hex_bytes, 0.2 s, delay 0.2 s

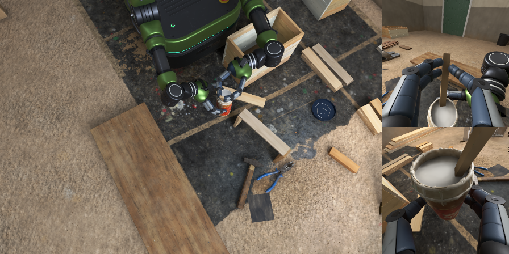R 134 1028 433, 83 50 -23, -27 0 -96, 56, tips 0 -37 144, 12 36 147, -12 38 146. L 116 879 397, -53 14 -84, -84 1 54, 10, tips 0 14 145, 12 -12 147, -12 -13 147. Camera 1233, 0 95 30, 100 0 0

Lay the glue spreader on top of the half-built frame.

800800800800800800AC280080080080080080080080080093B8007BF7FF8707FEFFF8008128128007F4806800806801
